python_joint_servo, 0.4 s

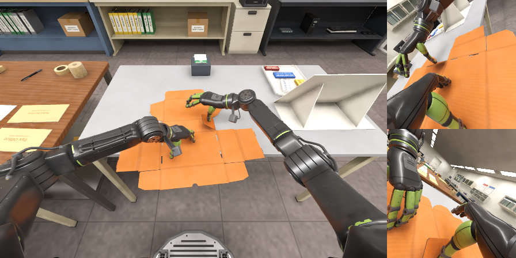R joints 52 17 -44 53 104 -51 -71, 627 -21 851, 18 47 -86, 31 80 51, 96, tips 14 -16 120, 21 102 125, 4 106 125, -12 106 121, -28 104 102. L joints 54 35 -75 103 47 -55 22, 471 45 797, 1 0 -100, -69 72 -1, 96, tips 15 12 123, 21 -106 124, 4 -106 125, -13 -107 122, -28 -103 103. Torso joints 400. Base. Head 0 50. Camera 99 1 1364, 64 0 -77, 0 -100 0
right.servo_j([0.916, 0.290, -0.776, 0.921, 1.811, -0.898, -1.241])
right.gripper.move(0.096)
right.move_thumb(0.014, -0.016, 0.120)
right.move_index(0.021, 0.102, 0.125)
right.move_middle(0.004, 0.106, 0.125)
right.move_ring(-0.012, 0.106, 0.121)
right.move_little(-0.028, 0.104, 0.102)
left.servo_j([0.944, 0.614, -1.307, 1.796, 0.821, -0.952, 0.386])
left.gripper.move(0.096)
left.move_thumb(0.015, 0.012, 0.123)
left.move_index(0.021, -0.106, 0.124)
left.move_middle(0.004, -0.106, 0.125)
left.move_ring(-0.013, -0.107, 0.122)
left.move_little(-0.028, -0.103, 0.103)
torso.move(0.400)
base.move(0.000, 0.000, 0.000)
head.move(0.000, 0.874)

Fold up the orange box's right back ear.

right.servo_j([0.911, 0.452, -0.746, 1.119, 1.764, -0.867, -1.044])
right.move_thumb(0.015, -0.013, 0.122)
right.move_index(0.021, 0.106, 0.124)
right.move_ring(-0.012, 0.107, 0.121)
left.servo_j([0.946, 0.606, -1.313, 1.783, 0.830, -0.964, 0.381])
left.move_index(0.021, -0.105, 0.124)
left.move_middle(0.003, -0.108, 0.125)
left.move_ring(-0.012, -0.107, 0.122)
left.move_little(-0.028, -0.105, 0.102)
head.move(0.002, 0.873)
